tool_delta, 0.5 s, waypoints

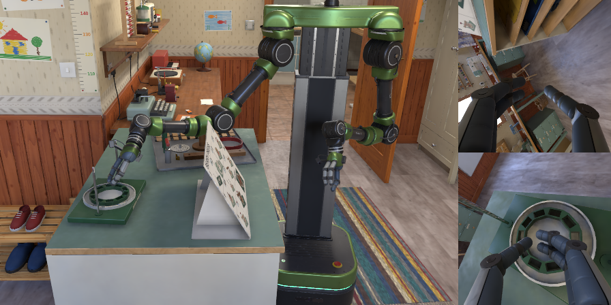R -408 697 1349, -47 77 -44, -41 25 88, 6, tips 0 -12 145, 12 11 146, -12 11 146. L 420 767 1476, -27 59 -76, 53 75 39, 30, tips 0 24 145, 12 -23 146, -12 -23 146. Base. Camera 790, 1 39 92, 100 -2 0

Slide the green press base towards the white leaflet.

R482505531500500500501t500500500i500500500m500500500 L500500500500500500501t500500500i500500500m500500500 B500500500
